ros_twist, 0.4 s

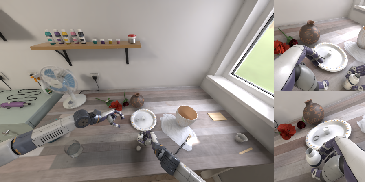R 423 2 44, 22 81 -54, 97 -26 0, 27, tips 15 25 124, 21 67 126, 4 67 125, -13 62 122, -27 63 109. L 470 139 142, -12 -70 -71, -98 17 0, 44, tips 15 -18 124, 23 -76 125, 7 -77 125, -10 -40 66, -21 -39 60. Base. Head 4 38. Camera 136 6 660, 79 6 -62, 8 -100 0

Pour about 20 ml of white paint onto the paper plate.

right_twist: {linear: {x: 0.003, y: -0.001, z: 0.029}, angular: {x: -0.02, y: 0.00, z: 0.00}}
right_gripper: {position: 0.012}
right_thumb: {thumb_x: 0.000, thumb_y: 0.000, thumb_z: 0.000}
right_index: {index_x: 0.001, index_y: -0.003, index_z: -0.002}
right_middle: {middle_x: -0.001, middle_y: -0.002, middle_z: -0.002}
right_ring: {ring_x: 0.002, ring_y: -0.005, ring_z: -0.004}
right_little: {little_x: 0.000, little_y: 0.000, little_z: 0.000}
left_twist: {linear: {x: 0.000, y: 0.000, z: 0.000}, angular: {x: 0.00, y: 0.00, z: 0.00}}
left_gripper: {position: 0.044}
left_thumb: {thumb_x: 0.000, thumb_y: 0.000, thumb_z: 0.000}
left_index: {index_x: 0.000, index_y: 0.000, index_z: 0.000}
left_middle: {middle_x: 0.000, middle_y: 0.000, middle_z: 0.000}
left_ring: {ring_x: 0.000, ring_y: 0.000, ring_z: 0.000}
left_little: {little_x: 0.000, little_y: 0.000, little_z: 0.000}
cmd_vel: {linear: {x: 0.000, y: 0.000}, angular: {z: 0.000}}
head: {pan: 0.00, tilt: 0.00}
